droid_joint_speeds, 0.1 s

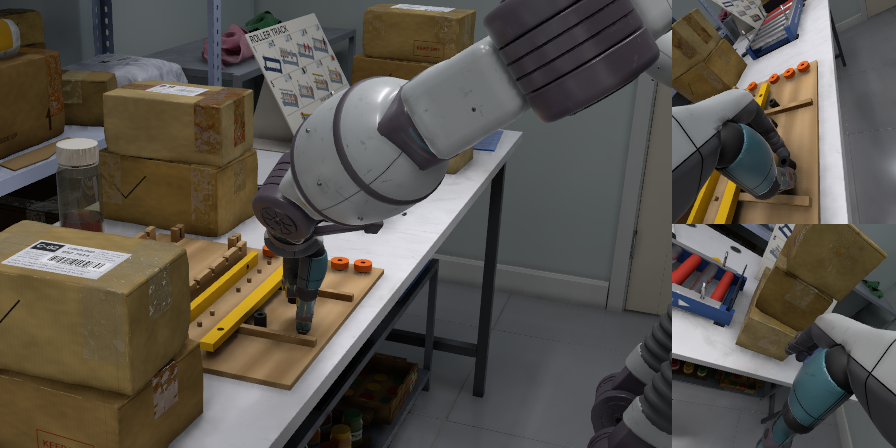R joints -19 22 52 138 44 -81 5, 304 -562 167, 0 0 -100, 94 -34 0, 119, tips 21 -14 152, 30 130 154, 6 130 155. L joints 85 74 -103 106 112 -29 -60, 530 340 32, 1 -3 -100, -38 92 -4, 3, tips 21 -40 153, 24 -73 154, 9 -55 89. Torso joints 514. Base. Camera 146 1513 617, 26 -90 -34, -96 -29 3

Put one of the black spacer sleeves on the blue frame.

[0.00, 0.00, 0.00, 0.00, 0.00, 0.00, 0.00, 0.00, 0.000, 0.000, 0.000, 0.000, 0.000, 0.000, 0.000, 0.000, 0.000, 0.07, 0.09, 0.06, 0.11, -0.06, -0.11, 0.11, 1.00, 0.000, 0.000, 0.000, 0.000, 0.000, 0.000, 0.000, 0.000, 0.000, 0.000, 0.000, 0.000, 0.00]
